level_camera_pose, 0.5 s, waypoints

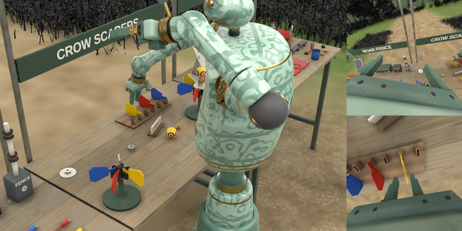R -188 1114 2034, -18 97 13, -61 0 -80, 30. L -123 485 1252, -83 32 46, 56 42 71, 110. Base. Camera 1221, 0 51 86, 100 0 0
R453778758482597513439500420030 L469621563417532546556542571110 B500500500

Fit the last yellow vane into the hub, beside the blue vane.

R450792760482597513440500420030
